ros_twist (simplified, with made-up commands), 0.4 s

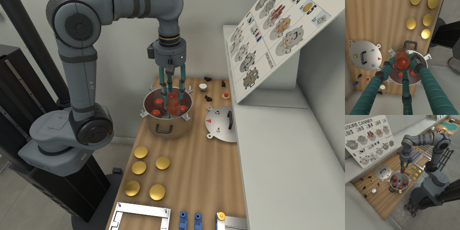R 391 264 259, 0 0 -100, -45 -89 0, 50. Base. Camera 597 -248 712, -27 65 -72, 94 34 -4

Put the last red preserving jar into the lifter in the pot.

twist: {linear: {x: -0.040, y: 0.050, z: -0.171}, angular: {x: -0.01, y: 0.00, z: -0.03}}
gripper: {position: 0.040}
cmd_vel: {linear: {x: 0.000, y: 0.000}, angular: {z: 0.000}}
